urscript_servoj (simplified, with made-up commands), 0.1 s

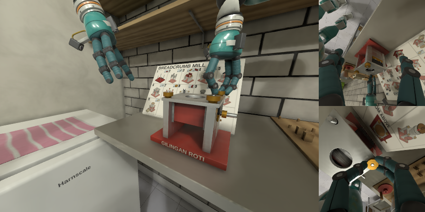R joints 107 84 -89 106 -72 86 -45, 433 -308 156, 0 0 -100, -2 -100 0, 15, tips 0 -17 145, 12 14 146, -12 16 146. L joints 106 33 -72 62 -61 84 34, 515 -44 196, -14 -40 -91, 94 -34 0, 126, tips 0 75 146, 12 -74 146, -12 -74 147. Torso joints 481. Base. Head -20 14. Camera 196 -32 186, 91 -33 -24, -34 -94 0
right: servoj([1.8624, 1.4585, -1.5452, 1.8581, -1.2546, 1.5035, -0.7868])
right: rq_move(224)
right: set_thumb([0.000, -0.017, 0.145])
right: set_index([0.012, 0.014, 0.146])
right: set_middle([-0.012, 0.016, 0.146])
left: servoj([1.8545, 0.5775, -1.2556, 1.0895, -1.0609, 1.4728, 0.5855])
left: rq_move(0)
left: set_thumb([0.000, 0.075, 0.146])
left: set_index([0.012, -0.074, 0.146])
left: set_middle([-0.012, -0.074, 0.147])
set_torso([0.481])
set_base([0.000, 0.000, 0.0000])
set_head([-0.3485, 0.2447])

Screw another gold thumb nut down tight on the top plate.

right: servoj([1.8719, 1.4607, -1.5572, 1.8581, -1.2502, 1.5017, -0.3362])
right: rq_move(254)
right: set_thumb([0.000, 0.012, 0.129])
right: set_index([0.012, -0.008, 0.136])
right: set_middle([-0.012, -0.005, 0.137])
left: servoj([1.8536, 0.5774, -1.2560, 1.0906, -1.0609, 1.4720, 0.5863])
left: set_middle([-0.012, -0.074, 0.146])
set_base([0.000, 0.000, -0.0002])
